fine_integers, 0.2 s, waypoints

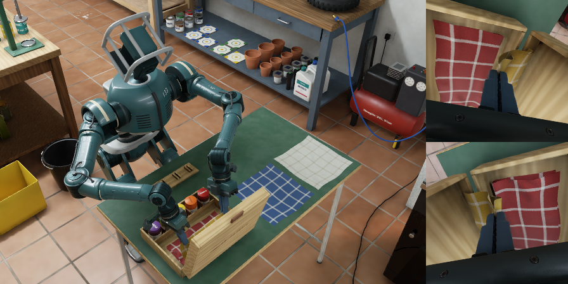R 609 -261 110, 35 12 -93, -94 4 -35, 2. L 607 -65 111, 34 -20 -92, 94 7 33, 2. Base. Camera 1340 -802 1333, -56 52 -65, 68 73 0
60924,-26084,10958,-19503,19950,-2307,206,60749,-6542,11135,19042,19778,1362,206,0,0,0

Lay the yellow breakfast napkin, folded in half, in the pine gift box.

59164,-26088,9173,-19756,20078,-1958,0,58988,-6542,9349,19191,20003,1037,426,0,19,1
